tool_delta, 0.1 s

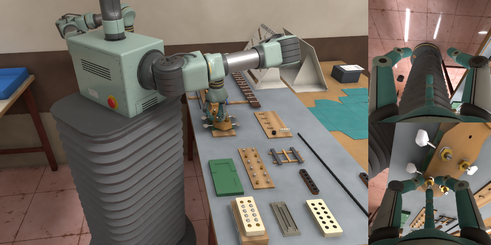R 129 646 1032, 6 100 1, 100 -6 5, 26, tips 0 -21 146, 18 10 146, -18 10 147. L -283 521 1396, 1 100 0, 76 0 64, 80, tips 0 48 147, 42 -24 146, -41 -24 146. Base. Camera 709, -1 55 84, 100 2 0

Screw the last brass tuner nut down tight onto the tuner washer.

R500500503500500431501t500501500i500500500m500500500 L500500500500500500499t500500500i500500500m500500500 B500500500
